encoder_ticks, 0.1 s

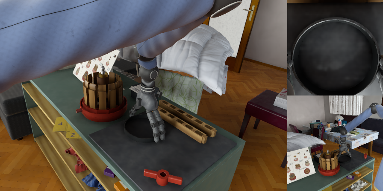R joints 110 17 -128 102 -55 12 -96, 749 -41 26, 0 1 -100, -2 -100 -1, 152, tips 0 -102 170, 15 102 170, -15 102 170. Torso joints 603. Base. Camera 229 -636 600, 57 68 -47, 78 -62 6
3298,2245,594,3210,1419,2186,952,152,0,-102,170,15,102,170,-15,102,170,603,0,0,2048

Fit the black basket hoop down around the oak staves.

3310,2249,600,3216,1411,2195,953,152,0,-72,181,15,78,179,-15,78,180,603,0,0,2048
